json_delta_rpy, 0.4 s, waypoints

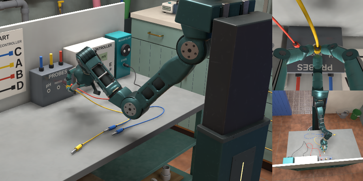R 633 152 104, 73 17 -67, 11 92 37, 12, tips 0 -16 152, 13 7 152, -10 6 150. Base. Camera -918 1075 849, 71 -59 -39, -62 -78 4

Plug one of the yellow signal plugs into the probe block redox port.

{"arm": {"position": {"x": 13.4, "y": -1.4, "z": -18.0}, "rotation": {"roll": 0.1, "pitch": 1.0, "yaw": -2.0}, "grip": 0.00, "thumb": {"thumb_x": 0.0, "thumb_y": 5.1, "thumb_z": -2.1}, "index": {"index_x": -6.2, "index_y": -5.1, "index_z": -3.1}, "middle": {"middle_x": 2.9, "middle_y": -1.5, "middle_z": -1.2}}, "base": {"forward": 0.1, "left": 0.0, "turn_left": 0.0}}
